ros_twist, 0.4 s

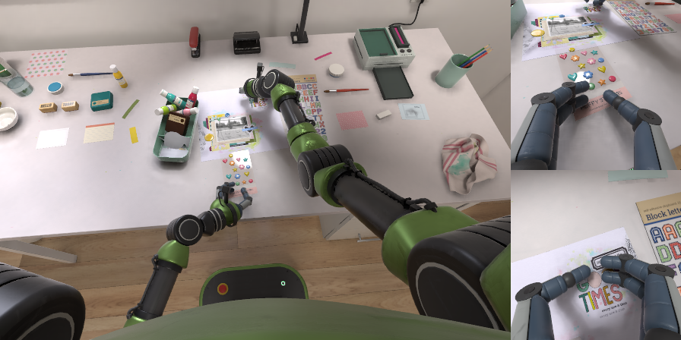R 806 -73 754, 58 -10 -81, -16 -99 0, 12, tips 0 -15 130, 12 14 131, -12 14 130. L 409 26 763, 78 -28 -57, -34 -94 -1, 20, tips 0 19 145, 12 -18 146, -12 -18 147. Camera 94 -5 1533, 44 -4 -90, -8 -100 0

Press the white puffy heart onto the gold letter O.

right_twist: {linear: {x: -0.001, y: 0.000, z: -0.010}, angular: {x: 0.00, y: 0.00, z: 0.00}}
right_gripper: {position: 0.013}
right_thumb: {thumb_x: 0.000, thumb_y: 0.000, thumb_z: 0.000}
right_index: {index_x: 0.000, index_y: 0.000, index_z: 0.000}
right_middle: {middle_x: 0.000, middle_y: 0.000, middle_z: 0.000}
left_twist: {linear: {x: 0.000, y: 0.000, z: 0.000}, angular: {x: 0.00, y: 0.00, z: 0.00}}
left_gripper: {position: 0.023}
left_thumb: {thumb_x: 0.000, thumb_y: 0.000, thumb_z: 0.000}
left_index: {index_x: 0.000, index_y: 0.000, index_z: 0.000}
left_middle: {middle_x: 0.000, middle_y: -0.002, middle_z: 0.001}
